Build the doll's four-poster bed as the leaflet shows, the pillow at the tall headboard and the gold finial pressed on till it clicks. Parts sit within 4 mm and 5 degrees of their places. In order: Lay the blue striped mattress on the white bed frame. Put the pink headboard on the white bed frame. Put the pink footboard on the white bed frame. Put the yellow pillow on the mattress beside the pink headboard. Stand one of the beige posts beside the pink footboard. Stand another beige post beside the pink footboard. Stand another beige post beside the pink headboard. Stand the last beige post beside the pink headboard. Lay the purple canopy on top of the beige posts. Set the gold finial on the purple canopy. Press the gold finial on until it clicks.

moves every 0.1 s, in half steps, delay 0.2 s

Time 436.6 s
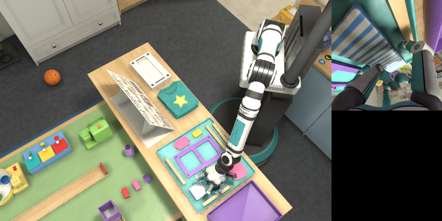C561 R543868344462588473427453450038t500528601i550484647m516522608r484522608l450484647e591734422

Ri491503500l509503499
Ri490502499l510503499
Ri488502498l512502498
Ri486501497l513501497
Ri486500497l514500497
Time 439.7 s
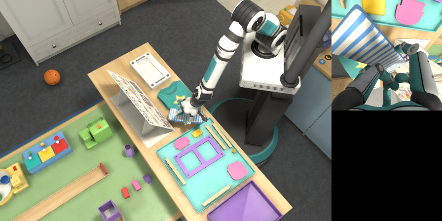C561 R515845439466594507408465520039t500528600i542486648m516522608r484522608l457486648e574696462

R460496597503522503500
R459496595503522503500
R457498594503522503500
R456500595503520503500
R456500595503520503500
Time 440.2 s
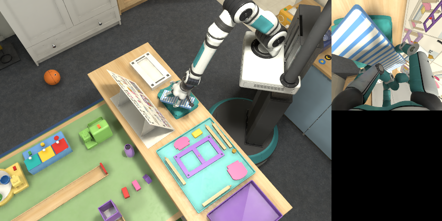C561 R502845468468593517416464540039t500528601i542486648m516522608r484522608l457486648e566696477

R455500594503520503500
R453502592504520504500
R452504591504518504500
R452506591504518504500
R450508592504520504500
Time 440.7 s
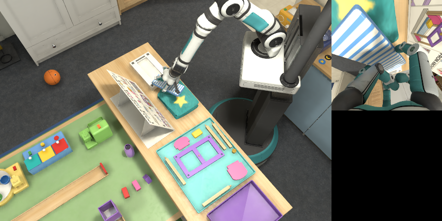C561 R488846494469592525425461554038t500528601i542486648m516522608r484522608l457486648e558700489

R449510590504518504500
R448512589502518506500
R448516586502518506500
R448520580502516506500
R450522573502514506500
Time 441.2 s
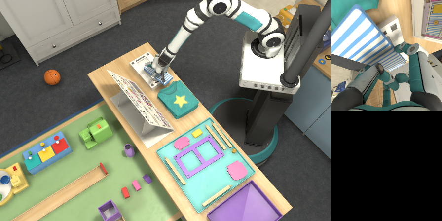C561 R474850519471590532438457565039t500528600i542486648m516522608r484522608l457486648e549709500

R459524560503512503500
R470526545503510503500
R484522525
R495518510500502503500
hold
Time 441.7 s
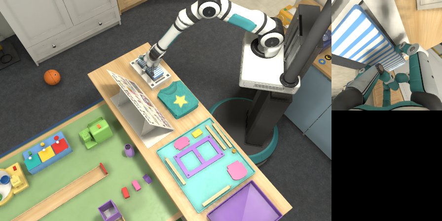C561 R464857533473589537446454570039t500528601i542486648m516522608r484522608l457486648e543719506

hold
R501498501
hold
hold
hold
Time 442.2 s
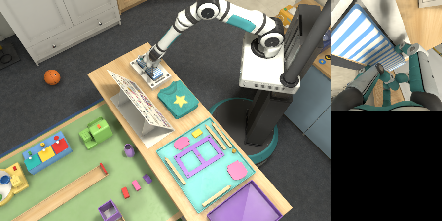C561 R463859534472589537446454571038t500528601i542486648m516522608r484522608l457486648e542722507

R503498500
R504498499
hold
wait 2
R503500500501500501500
R501504499503500503500
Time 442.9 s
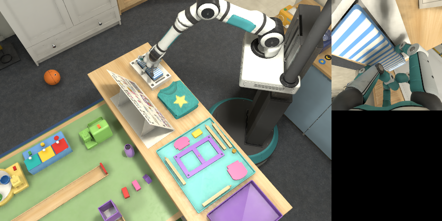C561 R463859533472589537446454571038t500528601i542486648m516522608r484522608l457486648e542722506

R501508499503500503500
R503508500
R504508502
R503510503
R501508501
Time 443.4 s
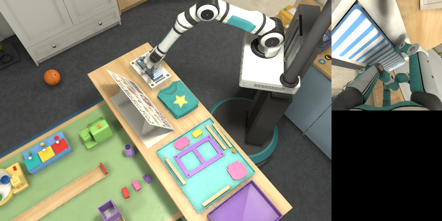C561 R463861533471588538447452570039t500528600i542486648m516522608r484522608l457486648e541723506

R501504501
hold
R504498502
hold
Ri512496501l489496501
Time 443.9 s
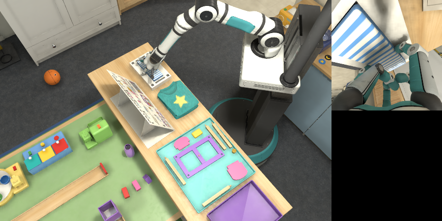C561 R463863533470588538447452570039t500528600i542486648m516522608r484522608l457486648e541724506

Ri513496501l487496501
Ri513496501l487496501
Ri511497500l488497500
Ri508498498l491497498
Ri505499498
Rl495498497
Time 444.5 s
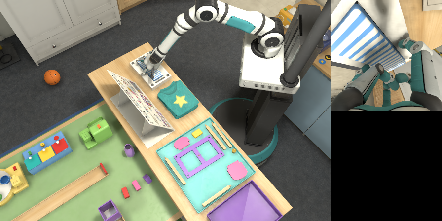C561 R463863533470588538447452570039t500528601i555481649m516522608r484522608l445482649e541724506

Rl498499499
Rl501500500
hold
hold
R507480493
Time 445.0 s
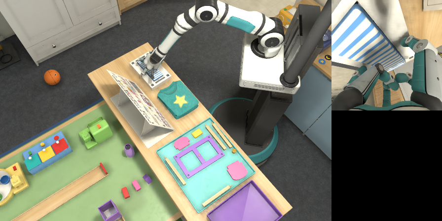C561 R463863533470588538447452570038t500528601i560480647m516522608r484522608l438480646e541724506

R515466484497500500500
R529466464495500497500
R545476445493502495500
R554482428490502495500
R562486422490502495500
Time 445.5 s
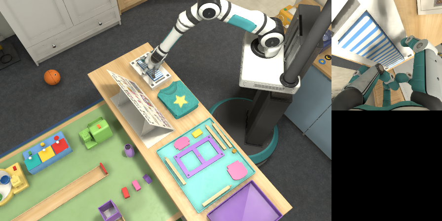C561 R468857527472589536447454571038t500528601i560480647m516522608r484522608l440480647e545716502

R565490419490502495500
R563492417489502494500
R562494419489502494500
R562496419489502494500
R563496417491502492500
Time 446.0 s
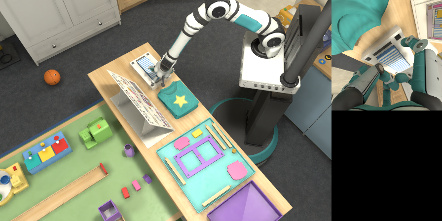C561 R483854507476593529446462575039t500528600i560480647m516522608r484522608l440480647e550709494

R563496417491502492500
R563498417489502494500
R563498417489502494500
R562498419489502494500
R562498419489502494500
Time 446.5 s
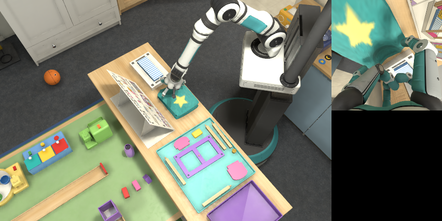C561 R500854483482596521446472579039t500528601i560480647m516522608r484522608l440480647e557703483

R563500417490502495500
R563500417490502495500
R563500417491502492500
R562500419491502492500
R562500419489502494500
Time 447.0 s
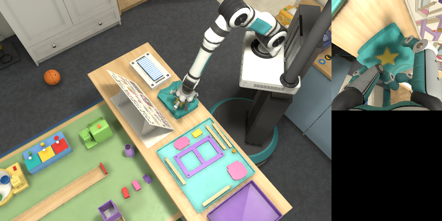C561 R519854458487598513446482583038t500528601i560480647m516522608r484522608l440480647e566700469

R563502417489502494500
R563502417489502494500
R560502417489502494500
R560502417489502494500
R562502416491502492500
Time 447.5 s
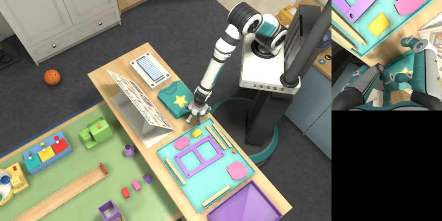C561 R534854437493600505447492585039t500528600i560480647m516522608r484522608l440480647e572699461

R562504416491502492500
R560504417489502494500
R562504419489502494500
R560504417489502494500
R562506416489502494500
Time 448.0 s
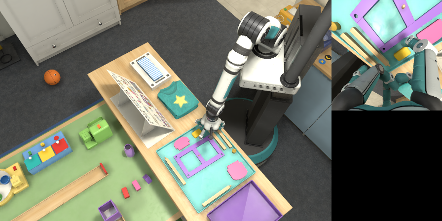C561 R553856411499600496449503586039t500528600i560480647m516522608r484522608l440480647e582702448

R562508416491502492500
R560508417491502492500
R558510417488502492500
R557512420488502492500
R556514424491500492500
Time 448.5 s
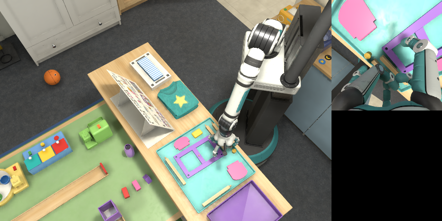C561 R570858388505599488451513586038t500528601i560480647m516522608r484522608l440480647e590707438

R547516435492500494500
R536518450493502495500
R523518469495502497500
R512516484
R505508493497500500500
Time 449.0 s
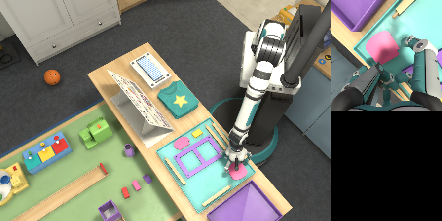C561 R582862371510598482453521586039t500528601i560480647m516522608r484522608l440480647e595713431

hold
hold
hold
hold
hold
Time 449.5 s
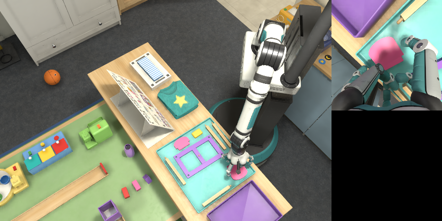C561 R584865368510597480454522586039t500528600i560480647m516522608r484522608l440480647e595715429

R500500503
hold
hold
hold
R500510500
R500524500
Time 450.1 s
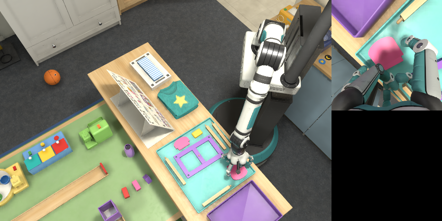C561 R584865368510597480454522586039t500528600i560480647m516522608r484522608l440480647e595715429

R500532500
R500532500499498499500
R500524500
R501514501500500500500
R501504501
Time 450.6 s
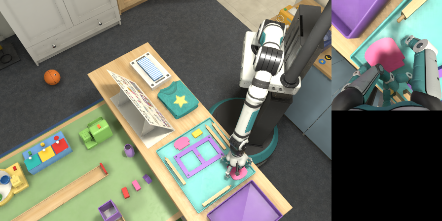C561 R584871367511597480453523585038t500528601i560480647m516522608r484522608l440480647e594721427

hold
hold
Ri488504499l511504500
Ri487504499l512505500
Ri488504500l512504500
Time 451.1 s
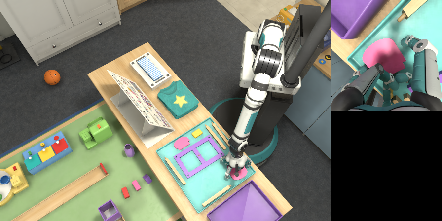C561 R584873367511597480453523585038t500528601i559481647m516522608r484522608l441480647e594723426

Ri491503500l511504499
Ri489503500l513504498
R500500503i487503499
hold
Ri486501498
hold
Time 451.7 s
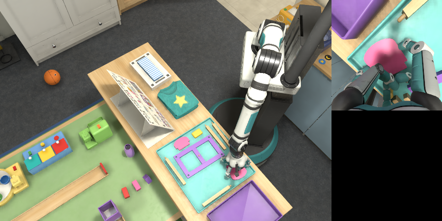C561 R584873367511597480453523585039t500528600i551484647m516522608r484522608l448485647e594722426

Ri486500498
hold
hold
R501488501
R500478503500498500500
R497472505500490503500
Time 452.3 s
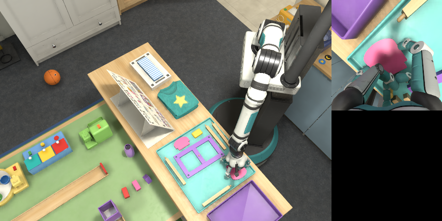C561 R584873367511597480453523585039t500528601i551483647m516522608r484522608l448485647e594722426

R495472510501482504500
R491474514503474503500
R486476518503468503500
R483480520503464503500
R482482522503464503500
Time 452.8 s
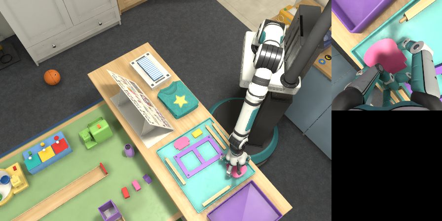C561 R583867369511598482442521579038t500528601i551483647m516522608r484522608l448486647e594717429

R481484524503464503500
R483484526503464503500
R481484524501464504500
R481484524501462504500
R481486524503462503500
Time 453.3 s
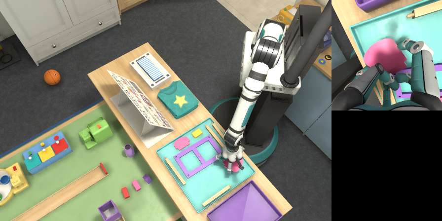C561 R578863375513599489418517555039t500528600i551483647m516522608r484522608l448486647e591714432

R481488524503464503500
R480488523503464503500
R481486524501464501500
R481486524501464501500
R480488526501464501500
